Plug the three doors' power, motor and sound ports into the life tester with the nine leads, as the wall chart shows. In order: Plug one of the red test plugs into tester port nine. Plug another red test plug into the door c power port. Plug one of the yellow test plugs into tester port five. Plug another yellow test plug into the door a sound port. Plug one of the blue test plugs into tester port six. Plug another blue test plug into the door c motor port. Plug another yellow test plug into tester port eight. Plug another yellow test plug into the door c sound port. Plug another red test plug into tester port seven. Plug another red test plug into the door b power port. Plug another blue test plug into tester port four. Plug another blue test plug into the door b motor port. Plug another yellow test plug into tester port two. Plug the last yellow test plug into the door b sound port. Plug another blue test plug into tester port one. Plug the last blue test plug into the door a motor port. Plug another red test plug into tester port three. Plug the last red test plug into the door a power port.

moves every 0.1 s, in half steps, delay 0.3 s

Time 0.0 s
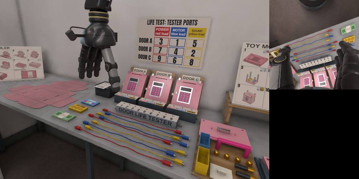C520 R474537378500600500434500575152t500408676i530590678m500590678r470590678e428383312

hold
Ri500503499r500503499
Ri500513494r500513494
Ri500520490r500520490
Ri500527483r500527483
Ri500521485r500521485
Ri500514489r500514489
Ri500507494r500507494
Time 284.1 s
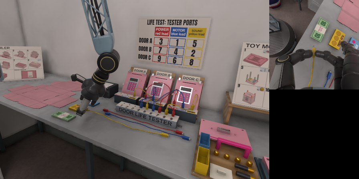C520 R441584403455589508497489599005t500484657i530594677m500512660r470594676e446411372

R450490437501474469500e441456472
R460494447504474469500t500516490m500475483e458464474
R473496458505476474500e477474480
R482496466506478475500t500514492m500477486e510482480
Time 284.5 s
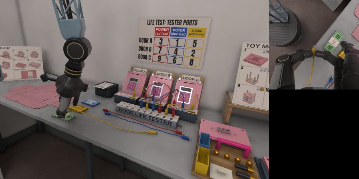C520 R429580388475597503477491597005t500484658i530594677m500512660r470594676e433399365

R490498477506482478500t500513492i500499500m500479487r500499501e548490481
R498498484504484482500t500511494m500482489e566500485
R503498490504486485500t500508496i500498501m500487493r500497501e562506488
R500498493505486486500i500499500r500499500e545506493
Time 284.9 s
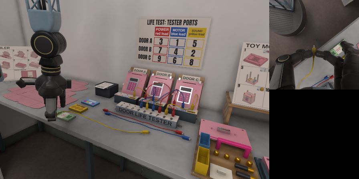C520 R425579381492600505461493592004t500484658i530594677m500512661r470594676e436395361

R506498495508484484500i500501500e530508497
R514496502513480478500r500502499e521508501
R526496511516476475500t500508495m500486492e516512505
R535496519516474475500
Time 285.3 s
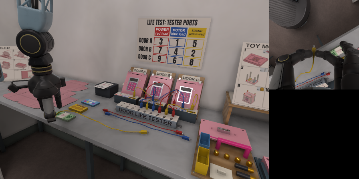C520 R426579379503600508450494586005t500484658i530592677m500512661r470592677e446396359

R543496530517474477500m500487493
R552498536519474475500t500509494m500485491
R564498544520476477500t500511494m500483490r500501500
R571498554521476479500t500512493m500480488e538524507
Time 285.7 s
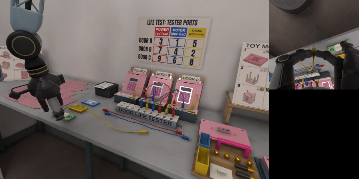C520 R433578384518596522434495575004t500484658i530594677m500512661r470594676e449398360

R578498559523476480500t500514492m500478486e544526505
R580498565521476481500t500515490m500476484
R584498567521478484500t500516490m500475483
R584498567519480485500e563530490
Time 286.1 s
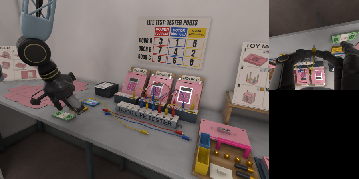C520 R448577395526588540420497560004t500484658i530594677m500512661r470595676e457403361

R571498557517484490500e556528488
R550500540512488493500e561528481
R536500528509492496500e583532467
R534500525508494497500e602542455
